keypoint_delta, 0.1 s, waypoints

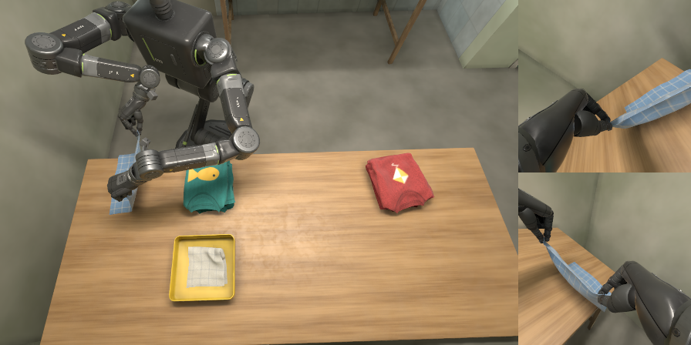R -480 904 590, 1 91 -41, -88 -20 -44, 0, tips 13 40 125, 17 50 125, 6 45 63, -10 43 56, -22 42 51. L -465 898 343, -18 98 -10, 97 19 16, 0, tips 14 -40 126, 16 -53 126, 6 -45 63, -10 -43 56, -22 -42 51. Base. Camera 1074, -1 91 42, 100 1 0

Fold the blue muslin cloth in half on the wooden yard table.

R531520501502501500494499496t504522491i503480491m500499501r500500500l501500501 L532520500496500500496500500t504474490i505524489m500500500r500500500l500500500 B500500500
